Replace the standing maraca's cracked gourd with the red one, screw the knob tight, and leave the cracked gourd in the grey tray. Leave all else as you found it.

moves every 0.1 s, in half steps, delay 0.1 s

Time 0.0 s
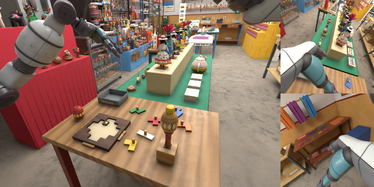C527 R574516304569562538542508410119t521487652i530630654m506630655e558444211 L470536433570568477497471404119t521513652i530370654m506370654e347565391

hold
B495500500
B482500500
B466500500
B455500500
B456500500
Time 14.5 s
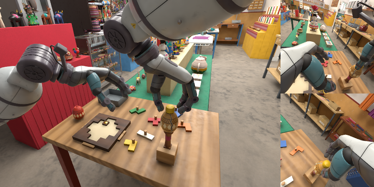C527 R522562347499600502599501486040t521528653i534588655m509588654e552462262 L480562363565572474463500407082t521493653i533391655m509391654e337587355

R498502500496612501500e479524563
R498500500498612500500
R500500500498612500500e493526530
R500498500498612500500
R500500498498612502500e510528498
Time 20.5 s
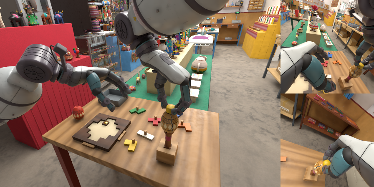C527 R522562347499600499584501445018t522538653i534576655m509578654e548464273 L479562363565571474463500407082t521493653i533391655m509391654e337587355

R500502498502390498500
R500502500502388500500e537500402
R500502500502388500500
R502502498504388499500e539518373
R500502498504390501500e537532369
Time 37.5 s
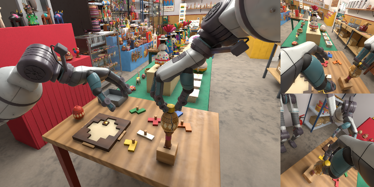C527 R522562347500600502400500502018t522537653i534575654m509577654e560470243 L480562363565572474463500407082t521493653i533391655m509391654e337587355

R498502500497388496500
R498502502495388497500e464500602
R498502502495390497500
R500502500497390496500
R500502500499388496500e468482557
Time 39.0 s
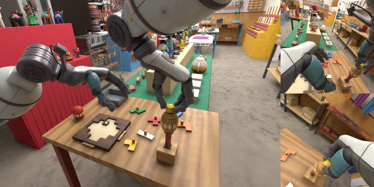C527 R522561347500600499597500477018t522537653i534574654m509577654e550461268 L479562363565571474463500407082t521493653i533391655m509391654e337587355

R500502498502390500500e541512391
R500502498502388500500
R500502498502390502500
R500502498504392501500e531534372
R500502498504398501500
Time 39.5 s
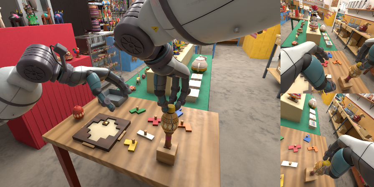C527 R521561347501600498574501567018t522537653i534574654m509577654e558462242 L480562363565571474462500407082t521493653i533391655m509391654e337587355

R500502498502404502500
R498504498503412504500e497484440
R498504500503426504500e484450470
R500502500502456502500
hold
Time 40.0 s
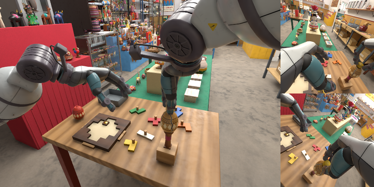C527 R521561347501600499513500599018t522537653i534574654m509577654e559461224 L480562363565571474463500407082t521493653i533391655m509391654e337587355

hold
hold
Rt500510497i499496498m500495498
R500502500500504502500t500502500i500499500m500499500
R500502500500510502500t500499500i500501500m500501500
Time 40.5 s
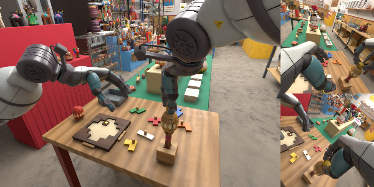C527 R521561347501600500506500600018t522537653i534574654m509577654e559459223 L480562363565571474463500407082t521493653i533391655m509391654e337587355

R500504500500522500500
R498504500500550500500t500499500i500501500m500501500e514540512
R500502500500576500500i500501500m500501500e517552527
R502502502500594500500t500497500i500504500m500504500e507526560
R501500504500602500500t500493500i500511500m500508500
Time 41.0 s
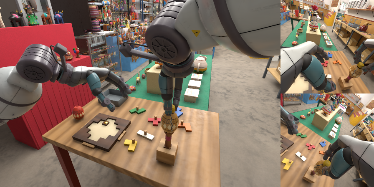C527 R521562347499600500538501593023t521534653i534576654m509579654e561465226 L480562363565572474463500407082t521493653i533391655m509391654e337587355

R497498505500606498500t500493500i500511500m500508500e475468619
R496498503499608496500t500496500
R498502500498610498500t500499500e459478632
R500500502498612498500e460490623
R500502500496612499500
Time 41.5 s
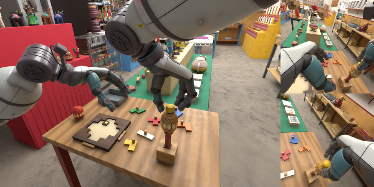C527 R522562347499600501599501515040t521528653i534588654m509588654e555461252 L479562363565571474463500407082t521493653i533391655m509391654e337587355

R498500500496612499500e465508596
R498498500496612499500
R498500500496612499500e479522563
R500500500498612500500
R500502500498612500500e495530529
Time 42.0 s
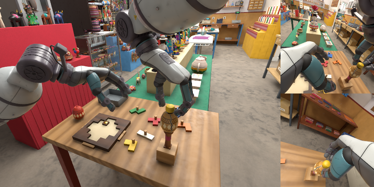C527 R522561347500600501567501426040t521528653i534588654m509588654e548463273 L479562363565571474463500407082t521493653i533391655m509391654e337587355

R500502500498612502500
R500500500498610502500
R500498500498612502500e515520483
R500498500498612502500
R502500500498612502500e529520450
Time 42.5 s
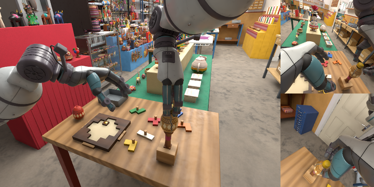C527 R522562347501600501486501401040t521528653i534588654m509588654e549469275 L480562363565571474463500407082t521493653i533391655m509391654e337587355

R502500500501612504500
R502500500503612504500e538514418
R500498500503612504500
R500498500503612504500
R500498502503612504500
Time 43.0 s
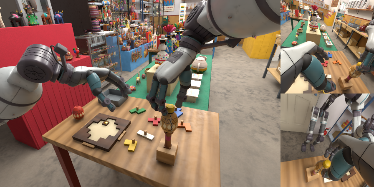C527 R522562347501600500406501466040t521528653i534588654m509588654e557472259 L480562363565571474463500407082t521493653i533391655m509391654e337587355

R500498500503612504500
R500498500502614502500
R498496498502608502500
R498496498504600501500e494454422
R498496500504586501500
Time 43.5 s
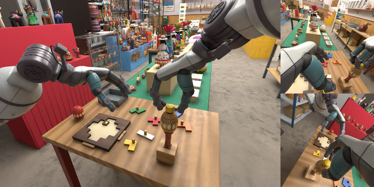C527 R522562347501600498418502558040t521528653i534588654m509588654e560465235 L480562363565571474462500407082t521493653i533391655m509391654e337587355

R498498500505554503500
R498496500504522501500
hold
hold
hold
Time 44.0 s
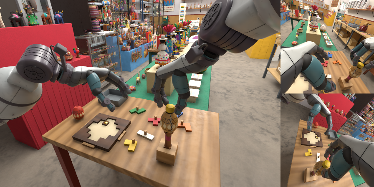C527 R521561347500600500442500581040t521528653i534588654m509588654e557456228 L479562363565571474463500407082t521493653i533391655m509391654e337587355

R500500500
Rt500504500i499497500m500497500
R500502502t500506500i499496500m500495500
Ri500496500m500495500
R500502500t500504500i500496500m500495500
Rt500504500i500496500m500495500
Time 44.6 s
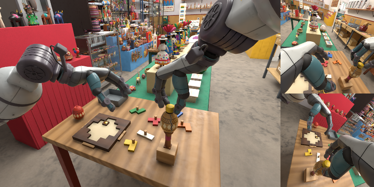C527 R521562347500600500441500581031t521533653i533584654m509583654e558456229 L480562363565571474463500407082t521493653i533391655m509391654e337587355

Rt500504500i500496500m500495500
Rt500504500i500496500m500495500
Rt500499500i500496500m500499500
Ri500496500m500501500
Rt500502499i500501500m500499499
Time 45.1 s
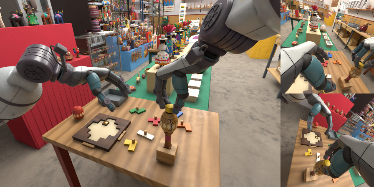C527 R521562347500600500441500581022t521536654i534579655m509578655e558456229 L480562363565571474463500407082t521493653i533391655m509391654e337587355

Rt501510498i500499499m500495498
Rt501515497i499496499m500493498
Rt501511497
Rt501512497i499494498
R500500500500492500500m499493497
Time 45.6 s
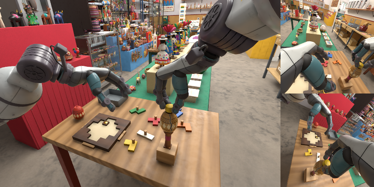C527 R521562347500600500441500581020t522538653i534578655m509578655e558456228 L480562363565571474463500407082t521493653i533391655m509391654e337587355

R500500500500478500500
R502500500500452500500t501513497
R502500502500426500500t501514496m500493497
R502500502498406500500t500516495i499493498m500492497
R498500502498394500500i499492498m500491497e499540594
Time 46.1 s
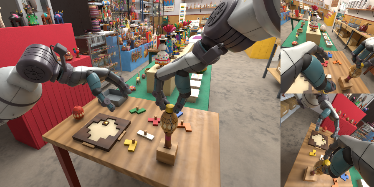C527 R522562346500600501419500559019t522538653i534578654m509577654e560465231 L480562363565572474463500407082t521493653i533391655m509391654e337587355

R497500505498390500500t500516495
R498500502498390498500e480516612
R498500500498390498500
R498500500498388498500e467500606
R498500500497388496500
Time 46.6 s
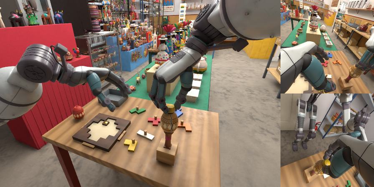C527 R522562347499600501405500469019t522538653i534577654m509577655e558471255 L480562363565572474463500407082t521493653i533391655m509391654e337587355

R498502500497388496500e463492586
R500500500497390496500
R500502500497390496500e468484557
R500500500499388494500e474484544
R500502500499388494500
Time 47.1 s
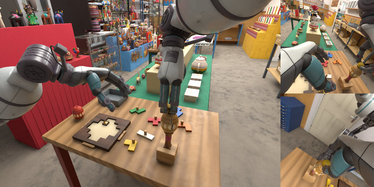C527 R522562347498600501472500404019t522538653i534577654m509577654e550469274 L479562363565571474463500407082t521493653i533391655m509391654e337587355

R500502500499390496500
R500502500499390496500e493476497
R498502500501388496500
R500502500502388498500
R500502500502390498500e516480452
